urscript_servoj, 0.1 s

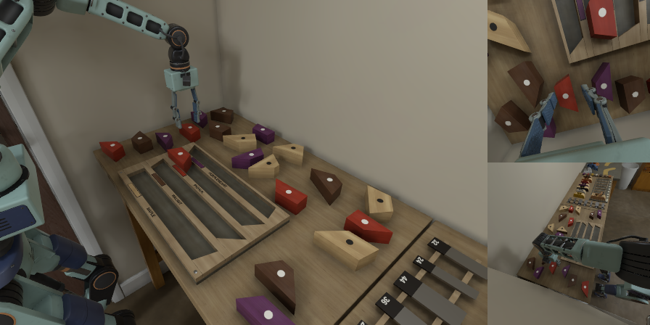R joints -45 53 -46 83 41 63 79, 577 171 83, -1 0 -100, -100 -4 1, 61. Torso joints 382. Base. Camera 216 -713 537, 46 68 -57, 82 -58 -3
servoj([-0.7920, 0.9243, -0.8067, 1.4431, 0.7120, 1.0924, 1.3749])
rq_move(142)
set_torso([0.382])
set_base([0.000, 0.000, 0.0000])

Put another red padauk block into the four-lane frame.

servoj([-0.7913, 0.9670, -0.8063, 1.3993, 0.7461, 1.0932, 1.3846])
set_torso([0.383])
